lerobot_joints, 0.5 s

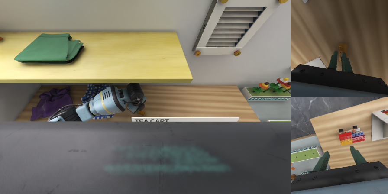R joints 108 118 -94 117 -92 91 -1, 201 -595 240, 0 0 -100, 0 100 0, 66. L joints 56 18 -68 100 -133 100 121, 384 50 49, 0 1 -100, 78 -62 0, 14. Torso joints 495. Base. Head 0 57. Camera 114 0 625, 55 0 -84, 0 -100 0
{"right_j1.pos": 107.7, "right_j2.pos": 118.2, "right_j3.pos": -94.0, "right_j4.pos": 117.2, "right_j5.pos": -92.1, "right_j6.pos": 90.8, "right_j7.pos": -0.7, "right_grip.pos": 60, "left_j1.pos": 56.4, "left_j2.pos": 17.9, "left_j3.pos": -68.3, "left_j4.pos": 99.8, "left_j5.pos": -133.4, "left_j6.pos": 99.7, "left_j7.pos": 120.7, "left_grip.pos": 13, "t1.pos": 494.5, "forward.pos": 0.0, "left.pos": 0.0, "turn_left.pos": 0.0, "pan.pos": 0.0, "tilt.pos": 57.0}

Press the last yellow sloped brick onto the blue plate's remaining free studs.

{"right_j1.pos": 107.8, "right_j2.pos": 118.1, "right_j3.pos": -93.4, "right_j4.pos": 117.0, "right_j5.pos": -91.9, "right_j6.pos": 91.4, "right_j7.pos": -0.8, "right_grip.pos": 60, "left_j1.pos": 55.5, "left_j2.pos": 16.3, "left_j3.pos": -67.0, "left_j4.pos": 98.7, "left_j5.pos": -134.8, "left_j6.pos": 100.4, "left_j7.pos": 137.7, "left_grip.pos": 13, "t1.pos": 493.9, "forward.pos": -0.1, "left.pos": -0.1, "turn_left.pos": 0.0, "pan.pos": 0.1, "tilt.pos": 56.8}
